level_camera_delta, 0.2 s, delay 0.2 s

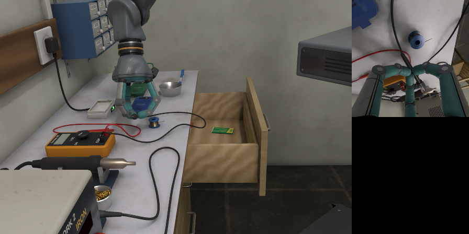R -118 327 768, 0 93 -37, 50 -32 -80, 3, tips 0 -7 132, 12 7 132, -6 2 132. Camera 552, -3 39 92, 100 7 0

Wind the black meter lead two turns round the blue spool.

R503501486501493500497t500507495i490494493m509496493
